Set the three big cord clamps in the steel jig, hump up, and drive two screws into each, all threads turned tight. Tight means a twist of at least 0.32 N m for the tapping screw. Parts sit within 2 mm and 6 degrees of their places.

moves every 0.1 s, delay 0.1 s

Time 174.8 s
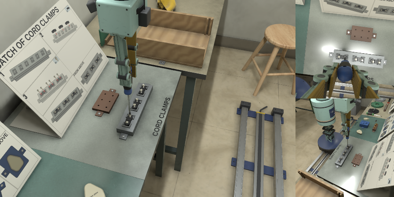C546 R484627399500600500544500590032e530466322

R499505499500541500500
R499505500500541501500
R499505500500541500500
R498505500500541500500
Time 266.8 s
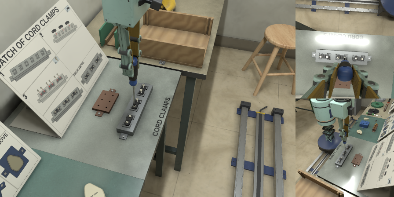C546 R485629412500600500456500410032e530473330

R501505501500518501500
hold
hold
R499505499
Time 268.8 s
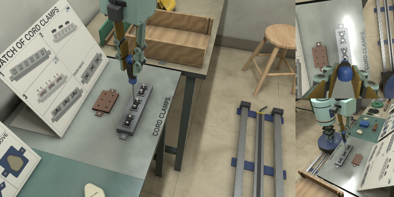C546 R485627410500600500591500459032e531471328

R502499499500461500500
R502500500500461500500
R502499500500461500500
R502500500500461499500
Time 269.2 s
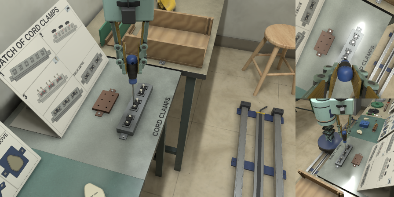C546 R486627410500600500599500511032e531470328

R502500501500461499500
R502500501500461500500
R502500501500461500500
R501499501500461500500
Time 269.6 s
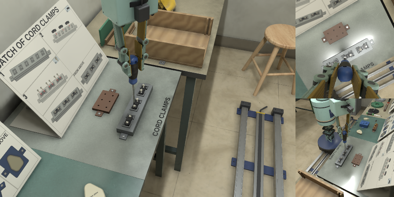C546 R487627410500600500571500571032e532470328

R501500502500461500500
R501500502500461500500
R500500502500461500500
R500499502500461500500
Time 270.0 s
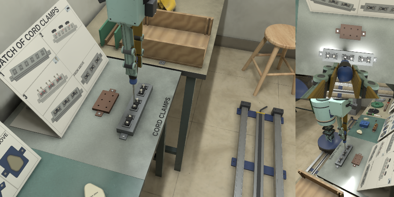C546 R487627411500600500518500598032e532471329

R500500502500461500500
R500501502500460500500
R500502502500460500500
R499502502501460500500
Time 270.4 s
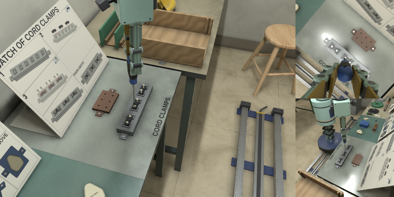C546 R487627412500600500458500591032e532471330

R499502502501461500500
R499502501500465500500
R499504500500481500500
R500506500500500500500
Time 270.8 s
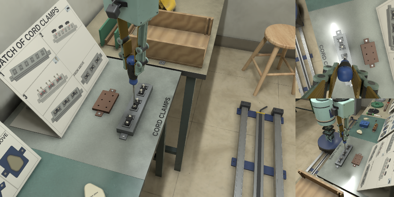C546 R487628412500600500417500556032e531472330

R501505499500520500500
R501505499500534501500
R501505498500540500500
R501505498500541500500
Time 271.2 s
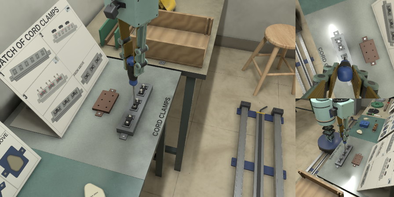C546 R487629412500600501440499580032e532472330

R501505498500541500500
R501505498500540501500
R500505498500540500500
R499505498500541500500
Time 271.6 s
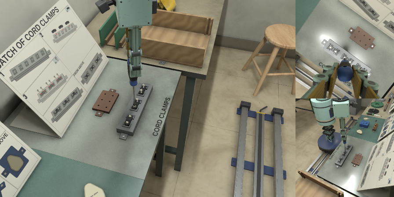C546 R488629411500600501496499600032e532471329

R499505498500541500500
R500505499500540501500
R499505499500540501500
R499505499500541501500
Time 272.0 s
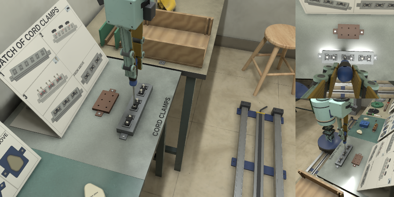C546 R487629411500600501553499585032e531471329

R498505499500541500500
R498505499500541501500
R498505499500542501500
R498505499500542501500
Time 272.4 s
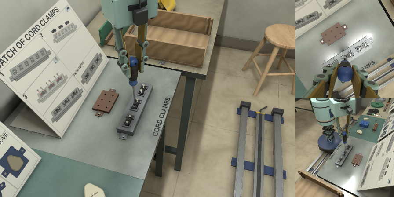C546 R487629410501600501592499540032e531471329

R498505499500542501500
R498505500500542501500
R498505500500542501500
R498505501500542501500
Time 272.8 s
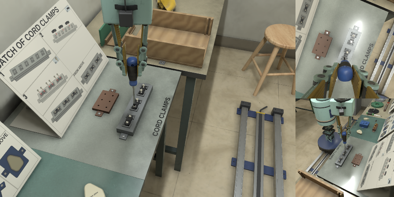C546 R486629410501600501599499486032e530471329

R498505500500542501500
R499505501500542501500
R498505501500542501500
R499505501500537501500
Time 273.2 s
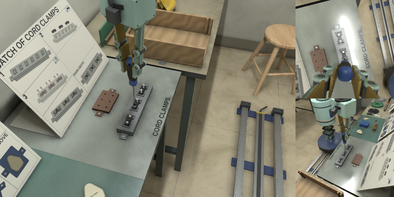C546 R485629411501600500567499426032e530472330

R499505500501521501500
hold
R499505500500502501500
hold
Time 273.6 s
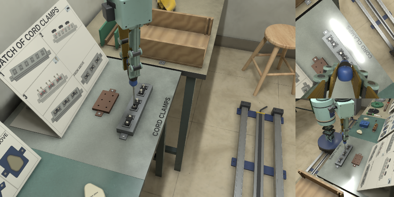C546 R485629411501600500546500411032e530472330

hold
R500505500501505501500
R499505500501508501500
R499505500500507501500
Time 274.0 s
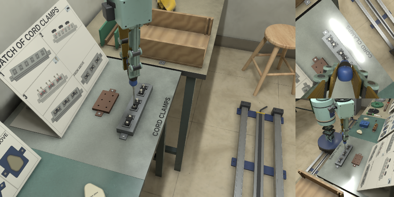C546 R485629411501600500542500409032e530472330

hold
hold
R500505500501505501500
R500505500500508500500
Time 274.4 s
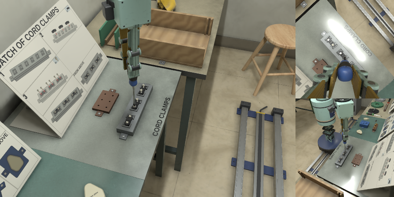C546 R485629411500600500539500408032e530472330

R499505501500506500500
hold
hold
hold
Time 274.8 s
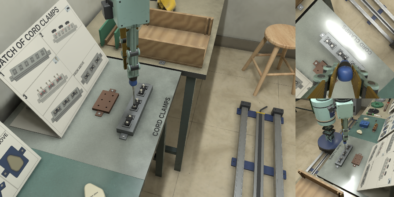C546 R485629411501600500533499406032e530473330

R500505500501505501500
R500505500501509501500
hold
hold
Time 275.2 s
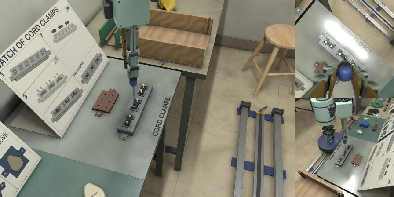C546 R485629411500600500527500404032e530472330

hold
R499505500501506500500
R499505500501509500500
hold
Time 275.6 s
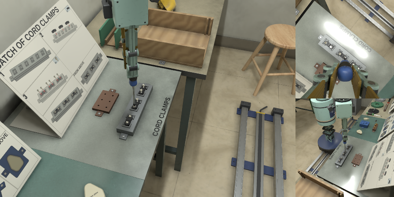C546 R485629411501600500521500402032e530472330

R500505500500503501500
hold
R500505500
hold
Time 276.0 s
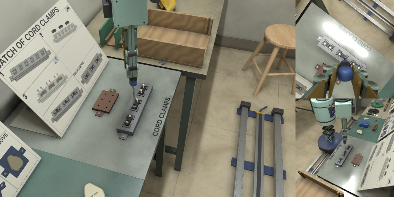C546 R485629411500600500520500402032e530472330

R500505500501505500500
R500505500501508500500
R500505500500507500500
hold
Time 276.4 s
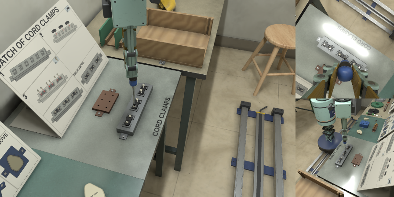C546 R485629411500600500515500401032e530472330

hold
hold
R500503499501495500500
R500501499500488500500
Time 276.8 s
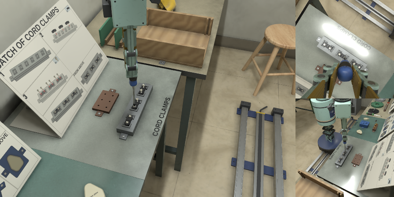C546 R485629411500600500516500401032e530472330

R500497499500492500500
R500493500500495500500
R500491499500483500500
R500493499500468500500
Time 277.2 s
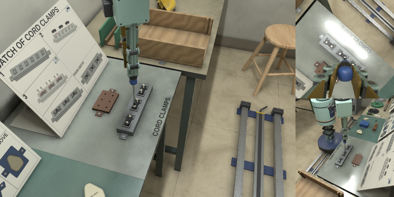C546 R485627411500600500537500407032e531471329

R500495499500461500500
R501496499500460500500
R502497499500461500500
R502498500500461500500
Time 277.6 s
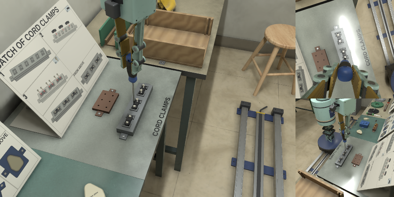C546 R486625410500600500583500444032e532470328

R502498501500461499500
R502500502500461499500
R502500503500461500500
R503500504500461500500
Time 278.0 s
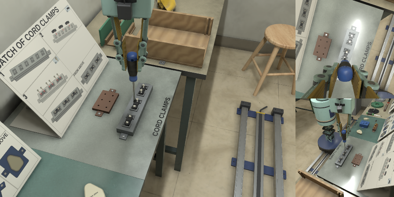C546 R486625411500600500600500502032e532470328

R504499505500461500500
R504500505500461500500
R503500505500461500500
R503500506501461500500
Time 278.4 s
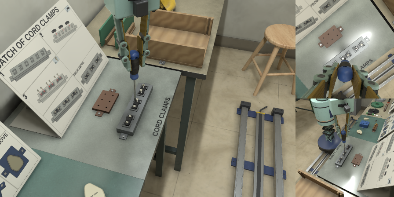C546 R488625413500600500581500558032e533470329

R503500506501462500500
R503500506500462500500
R502500506500461499500
R501500505500461499500
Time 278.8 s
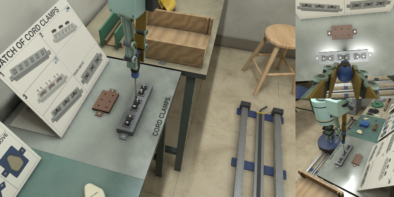C546 R489625416500600500534500594032e533471331

R501500505501462500500
R501501505501462500500
R501501503500461500500
R500501502500460500500
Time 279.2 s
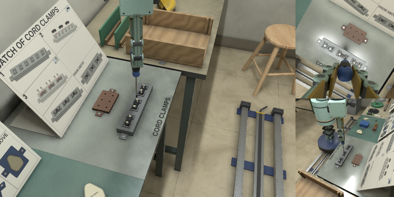C546 R490625418500600500475500597032e534472332

R500501502500460500500
R499501502500460500500
R498502502500461500500
R499503501500471500500
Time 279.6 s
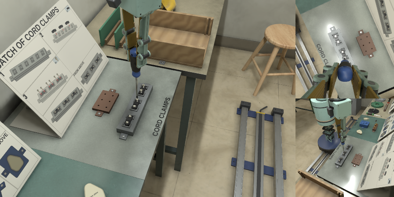C546 R489626419500600500424500565032e533473333

R500506501500490500500
R500507500500510500500
R501505499500527500500
R501505498501535500500
